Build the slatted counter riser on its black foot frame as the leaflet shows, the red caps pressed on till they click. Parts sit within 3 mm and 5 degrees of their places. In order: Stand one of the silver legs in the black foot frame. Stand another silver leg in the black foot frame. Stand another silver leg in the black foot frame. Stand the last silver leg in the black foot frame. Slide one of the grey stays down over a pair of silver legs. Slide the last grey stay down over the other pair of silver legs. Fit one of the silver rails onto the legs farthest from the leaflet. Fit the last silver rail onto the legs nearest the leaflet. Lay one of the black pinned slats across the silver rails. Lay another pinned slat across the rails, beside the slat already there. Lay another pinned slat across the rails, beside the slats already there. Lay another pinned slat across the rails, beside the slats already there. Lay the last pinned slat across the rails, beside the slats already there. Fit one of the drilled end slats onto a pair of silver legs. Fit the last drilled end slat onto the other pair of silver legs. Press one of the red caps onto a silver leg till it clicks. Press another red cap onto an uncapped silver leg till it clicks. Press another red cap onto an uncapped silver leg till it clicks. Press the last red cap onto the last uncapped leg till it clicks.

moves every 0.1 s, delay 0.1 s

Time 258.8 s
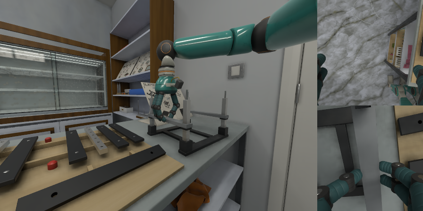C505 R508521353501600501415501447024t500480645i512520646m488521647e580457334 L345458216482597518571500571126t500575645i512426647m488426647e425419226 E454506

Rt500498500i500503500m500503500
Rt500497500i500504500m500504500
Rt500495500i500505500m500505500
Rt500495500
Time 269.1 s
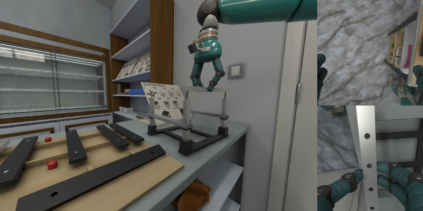C505 R541494347502600503444499583015t500484645i512515646m488516646e606447312 L345458216482597518571500571126t500575645i512426647m488426647e425419226 E454506

R500500500
R500502500
R500504500
R500505500
R500505499
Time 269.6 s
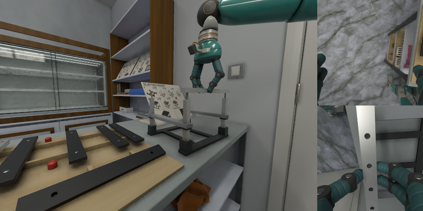C505 R540495347501600503444499583015t500484645i512515646m488516646e606447312 L345458216482597518571500571126t500575645i512426647m488426647e425419226 E454506

R500505499
R500505500
R500505500
R500505500
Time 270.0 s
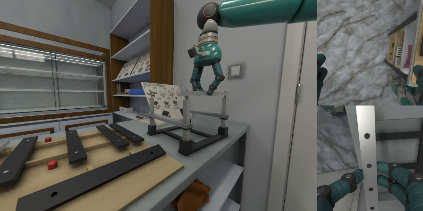C505 R540497347501600503444499583015t500484645i512515646m488516646e606447311 L345458216482597518571500571126t500575645i512426647m488426647e425419226 E454506

R500505500
R500504500
R500504500
R500504500
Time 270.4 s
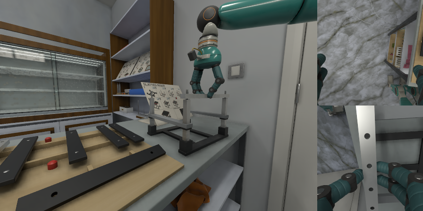C505 R541499347501600503444499583015t500484645i512515646m488516646e606447311 L345458216482597518571500571126t500575645i512426647m488426647e425419226 E454506

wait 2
Rt500507498i500494498m500494498
Rt500499500i500499500m500499500
Rt500498500i500502500m500502500
Rt500498500i500503500m500503500
Rt500497500i500504500m500504500
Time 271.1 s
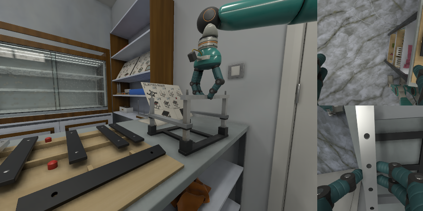C505 R541500347501600503444499583018t500482645i512516646m488516646e606447311 L345458216482597518571500571126t500575645i512426647m488426647e425419226 E454506

Rt500497500i500504500m500504500
Rt500497500i500504500m500504500
Rt500498500
Rt500498500i500502500
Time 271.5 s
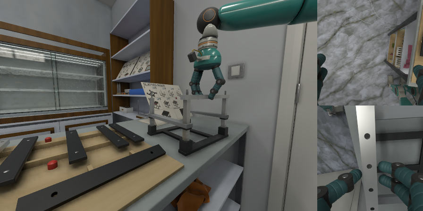C505 R541500347502600503444499583025t500478645i512520646m488521646e606447311 L345458216482597518571500571126t500575645i512426647m488426647e425419226 E454506

Rm500501500
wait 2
R500490500i500501500
R499480500
R495476500500498500500
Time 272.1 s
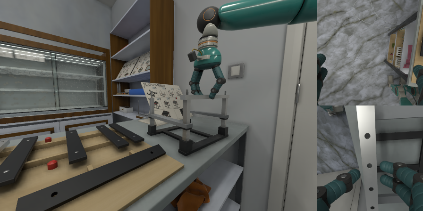C505 R541499347501600503444499583029t500477645i512522646m488522646e606447311 L345458216482597518571500571126t500575645i512426647m488426647e425419226 E454506

R490478499500495500500
R479485499500490500500
R469492500500485500500
R464496500500482500500
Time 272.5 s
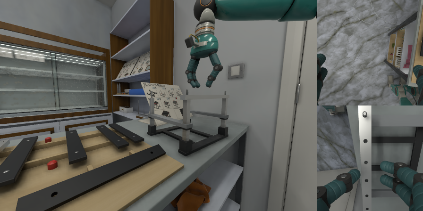C505 R535490347501600503437498578029t500477645i512523646m488522646e602447316 L345458216482597518571500571126t500575645i512426647m488426647e425419226 E454506

R463499499500482500500
R462502499500482500500
R461505499500481500500
R461507499499481500500
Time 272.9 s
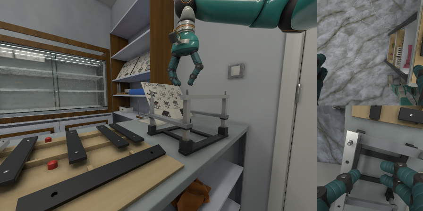C505 R519489347500600503418499558029t500477645i512523646m488522646e590447326 L345458216482597518571500571126t500575645i512426647m488426647e425419226 E454506

R462508499499482500500
R462509499500482500500
R461510499500482501500e467502512
R461512499500482501500
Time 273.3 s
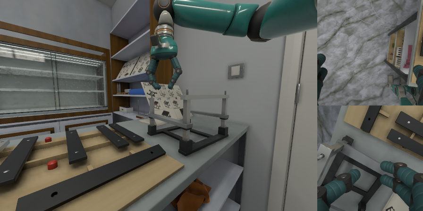C505 R502493346500600501405500532029t500477645i512523646m488523646e574449334 L345458216482597518571500571126t500575645i512426647m488426647e425419226 E454506

R462514499500481500500
R462516500500481500500
R461518500500482500500
R461520499500482500500
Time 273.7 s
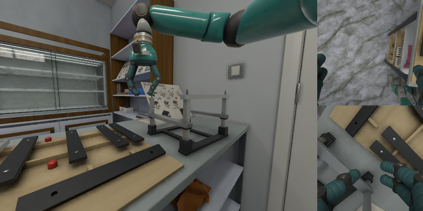C505 R485499346500600501400500504029t500477645i512523646m488523646e559451339 L345457216482597518571500571126t500575645i512426647m488426647e425419226 E454506

R462522499500482500500
R462525499500482500500
R462528499500482500500
R465531499500483501500e468514498
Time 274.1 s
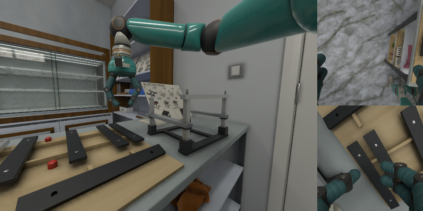C505 R468509346500600500403500476029t500477645i512523646m488523646e542457341 L345457216482597518571500571126t500575645i512426647m488426647e425419226 E454506

R471531500500486501500e474513497
R481527500501491500500
R491521499501496500500
R497510500500498501500
